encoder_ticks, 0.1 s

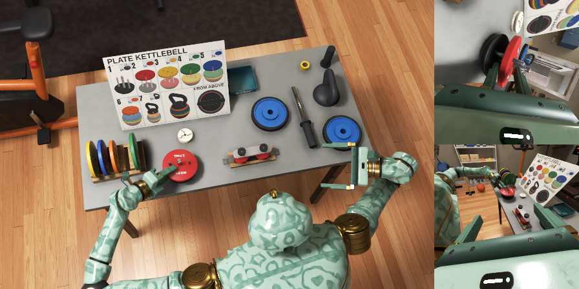R joints 66 51 32 143 -92 109 -29, 344 -219 268, 43 85 -29, 90 -37 24, 110. L joints 75 80 -54 118 -65 47 31, 546 228 66, 39 -81 -43, 19 -39 90, 33. Torso joints 134. Base. Camera 13 229 1462, 38 -12 -92, -31 -95 0
2804,2627,2411,3670,999,3284,1724,110,2903,2956,1431,3393,1303,2581,2401,33,134,0,0,2048

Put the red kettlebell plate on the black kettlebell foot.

2804,2627,2412,3670,999,3285,1724,110,2939,2958,1423,3392,1231,2649,2443,32,134,0,0,2048
